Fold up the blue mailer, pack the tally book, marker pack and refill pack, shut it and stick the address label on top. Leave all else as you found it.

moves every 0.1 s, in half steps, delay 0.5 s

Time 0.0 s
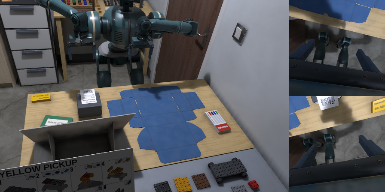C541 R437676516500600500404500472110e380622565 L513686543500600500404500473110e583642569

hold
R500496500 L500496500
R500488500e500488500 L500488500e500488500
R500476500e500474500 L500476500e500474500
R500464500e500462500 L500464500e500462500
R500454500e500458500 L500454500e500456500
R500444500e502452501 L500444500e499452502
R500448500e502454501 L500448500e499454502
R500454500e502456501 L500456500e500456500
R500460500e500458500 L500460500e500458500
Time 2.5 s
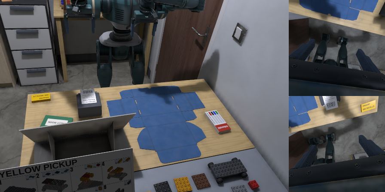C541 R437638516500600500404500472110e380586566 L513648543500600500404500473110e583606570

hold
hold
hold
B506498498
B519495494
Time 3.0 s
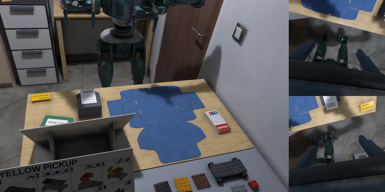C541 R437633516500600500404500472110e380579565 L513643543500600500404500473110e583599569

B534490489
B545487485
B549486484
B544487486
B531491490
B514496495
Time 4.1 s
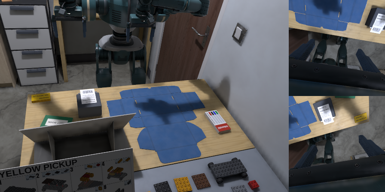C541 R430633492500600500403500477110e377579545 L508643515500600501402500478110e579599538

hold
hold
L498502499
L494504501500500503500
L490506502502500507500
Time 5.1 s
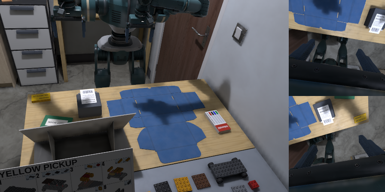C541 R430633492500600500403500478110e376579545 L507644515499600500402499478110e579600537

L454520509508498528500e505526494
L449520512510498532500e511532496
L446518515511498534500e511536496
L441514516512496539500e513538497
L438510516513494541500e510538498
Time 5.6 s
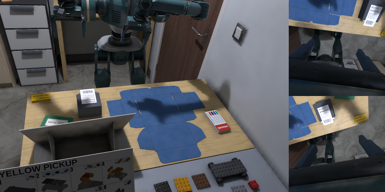C541 R430633492500600500403500478110e376579545 L500648517485599505403486479110e580603536

L436506515514492543500e510544498
L436500515516490544500e511548499
L436492512518486548500e510550500
L438486509519484549500e513554503
L444480506521480550500e513554506
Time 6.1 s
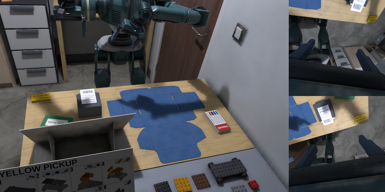C541 R430633492500600499403500478110e376579545 L486652520455588514412460473110e582611535

L449474500522478552500e514558509
L456468490525474554500e510562510
L468460476530468555500e511560514
L485456455541460554500e513558519
L513448415558446555500
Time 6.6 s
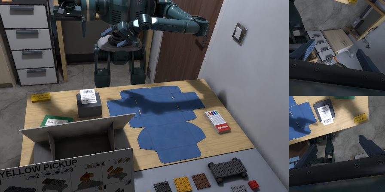C541 R430633492500600499403500478110e376579545 L470651524422560518439434456110e584623535

L554446364580434560500
L599454325596428563500
L637476310603430563500
L666498315601432567500e539518544
L691524328598430572500e536522547
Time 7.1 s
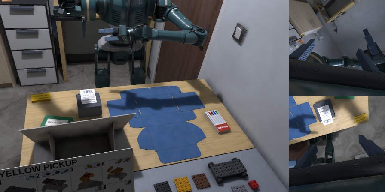C541 R430633492500600499403500478110e376579545 L461641517401513501491435425110e588638538

L712548350594430574500e533520548
L728570376590428579500e534516551
L735590408585426579500e532512549
L737606443581424581500e529510550
L734620476577422583500
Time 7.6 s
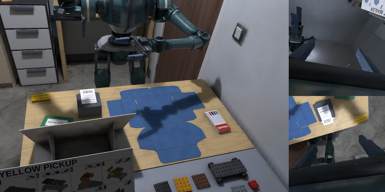C541 R430633492500600499403500478110e376579545 L493634472422487439557527422110e596648548

L723626511571420584500
L703626542567418583500
L683620569562416582500
L650600581557414585500e514504537
L599562565546416579500e497518510
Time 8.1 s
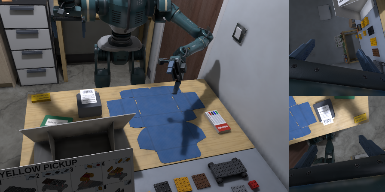C541 R430633492500600500403500478110e376579545 L552657447478518404531594511110e605651561

L534512522528432561500e476534473
L486476486513450544500e458544447
L467464473506460533500e447546439
L467470481506462533500e443544440
L469482490508462535500e442540448
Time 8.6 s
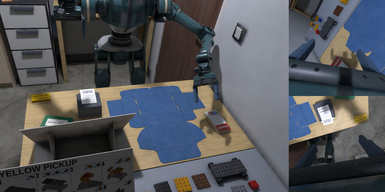C541 R430633492500600499403500478110e376579545 L599686461511568428437561548110e611652573

L470494499512464536500e440538454
L471502507515466535500e439534458
L475514515518468532500e441534468
L485524521517472527500e446532477
L496534527518476520500e450532485
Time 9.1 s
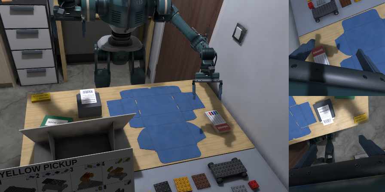C541 R430633492500600500403500478110e376579545 L596681459509580441405524519110e601662563

L509542533518480512500e457532493
L521548538516484505500e463532501
L530552542516488500500e468532508
L533552545515490497500e471528510
L532550547517490495500e476526511
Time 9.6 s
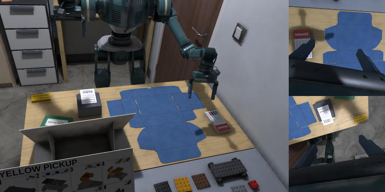C541 R430633492500600499403500478110e376579545 L590684462500589455400495491110e586671553

L529546544514492496500e480522512
L524540540513494497500e481520510
L521532535511494496500e485514509
L514526530510496498500e489512507
L511520522508496499500e491508505
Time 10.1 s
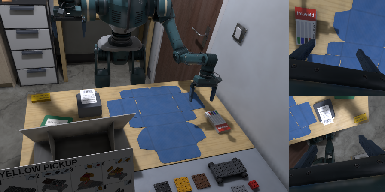C541 R430633492500600499403500478110e376579545 L596697473502595468403494478110e576679554

L506514515e495506503
L502506507e497502503
Le499500502
hold
hold
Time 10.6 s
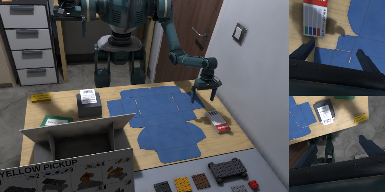C541 R430633492500600499403500478110e376579545 L602706482505597478404499473110e572684556

hold
R500502500501502498500 L500500500
R503504500499506494500
R506506499502512488500
R510508500502520481500
R513510500503528474500e481518513
R518512500504534470500e476522517
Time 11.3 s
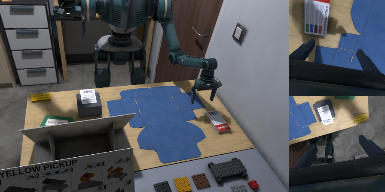C541 R430633492500600500403500478110e376579545 L602708484506598480404500472110e571685557

R524512499508542462500e472530516
R529512496513548456500e466540516
R532508492518554450500e465546518
R539502488523560444500e463554517
R544494484531566437500e463562517
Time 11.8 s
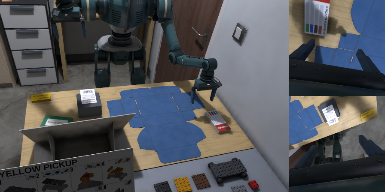C541 R432635492513599500401513491110e373582546 L602708484506598480404500472110e571685557

R545488480540568432500e465570515
R543482473549568427500e467580512
R541476466560568423500e471586507
R537474461571566419500e477592502
R534474455579560415500e484598497
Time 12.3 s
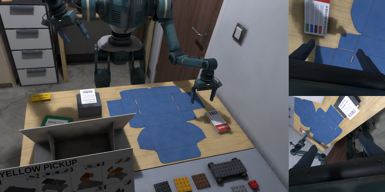C541 R440637491552585498421549538110e365593551 L602708484506598480404500472110e571685557

R530478450590554411500e491604492
R529486446600548409500e501606486
R530498444609540411500e512604479
R539512446615532410500e522600469
R546528450618524413500
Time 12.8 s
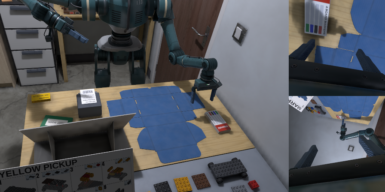C541 R451632483590540483498542591110e357613553 L602707484506598480404500472110e571685557

R554546456618518418500
R560558464619516424500
R564568472614516433500e551570456
R560572480606518442500e551556456
R553572486598520453500e550542458
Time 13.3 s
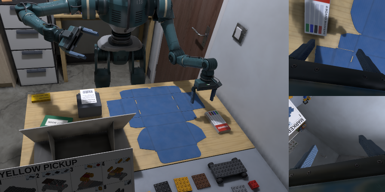C541 R459629469590491457529439573110e359640548 L602708484506598480404500472110e571685557

R543572491588524461500e547536464
R532566495578528468500e545530467
R521562499571532473500e544524469
R513560503563534477500e541520472
R506554508556536479500e539516475
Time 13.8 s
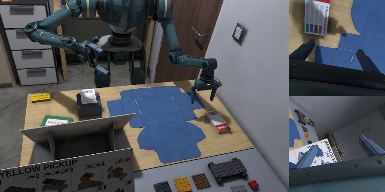C541 R474644460574495433475405480110e371660537 L602708484506598480404500472110e571685557

R503548513551538482500e539514475
R500542516545536485500e537510476
R499538517540534486500e536508478
R495532519536534488500e532508480
R494528521530532491500e531506481
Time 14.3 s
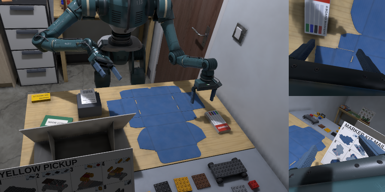C541 R482661459559526423441450437110e383668528 L602708484506598480404500472110e571685557

R495522522526530493500e528504484
R496518520521526494500e527504486
R496514517517524495500e523504488
R496512515514520496500e519502490
R496508512510516498500e513500493
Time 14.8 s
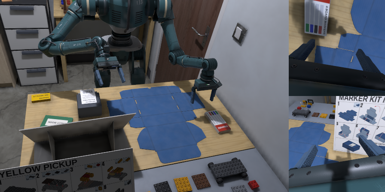C541 R482672463540549423417484447110e392671523 L602708484506598480404500472110e571685557

R495506509507510498500e509500495
R498504506506506499500e505500497
R499502504503504500500
hold
hold
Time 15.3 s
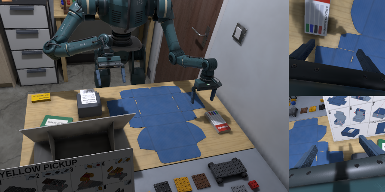C541 R481677468525562425406498466110e398672519 L602708484506598480404500472110e571685557

hold
R514524489513498503460 L500510500501500498460
R527548476526500509460 L503520500501500498460
R535560469532500511460 L503528500500500500460
R537562471534500509460 L503530500500500500460
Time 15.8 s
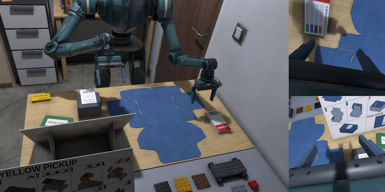C541 R481678470521564426404500472110e400672519 L602708484506598480404500472110e571685557

R536562472534500509460 L503530500500500500460
R536560472535500511460 L503530500500500500460
R536560472535498511460 L503530500500500500460
R534562474534498509460 L500526500500500500460
R533572475531500510460 L500522500500500500460
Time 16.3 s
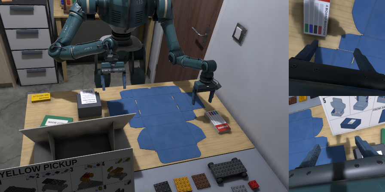C541 R485686465518575437404500472087e407672516 L603711484506598480404500472090e571686558

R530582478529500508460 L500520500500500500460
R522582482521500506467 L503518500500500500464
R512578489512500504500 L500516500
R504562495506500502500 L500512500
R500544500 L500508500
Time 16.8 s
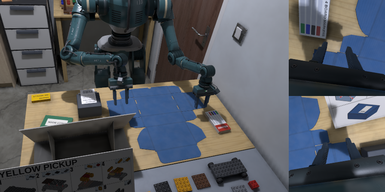C541 R495702458511593464404500471042e424671511 L603719484506598480404500472045e570687560

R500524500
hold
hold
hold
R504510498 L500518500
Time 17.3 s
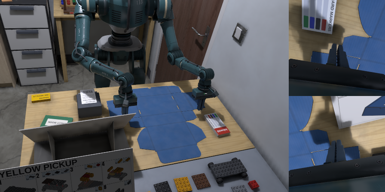C541 R500722454505598480404500471000e437671511 L603723484506598480404500472000e570688560

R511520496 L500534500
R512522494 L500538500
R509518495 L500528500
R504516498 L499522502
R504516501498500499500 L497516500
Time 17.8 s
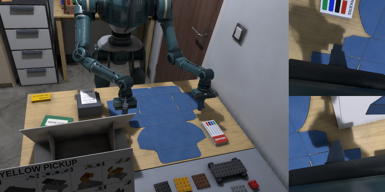C541 R500725454506598480404500471000e438672512 L604724484506598480404500472000e570688560

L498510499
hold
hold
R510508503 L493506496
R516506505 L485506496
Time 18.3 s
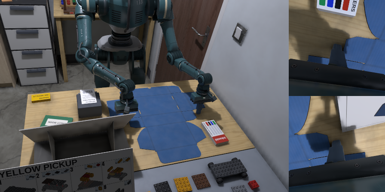C541 R502730453506598480404500471000e442672512 L603731484506598480404500472000e569689562

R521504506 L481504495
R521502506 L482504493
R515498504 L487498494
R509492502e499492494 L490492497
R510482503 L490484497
